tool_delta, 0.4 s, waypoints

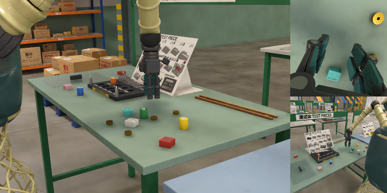R 16 385 1409, 0 100 0, 22 0 -98, 48. Base. Camera 466, -1 27 96, 100 3 0

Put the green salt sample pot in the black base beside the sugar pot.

R447577501500500509500 B500500500
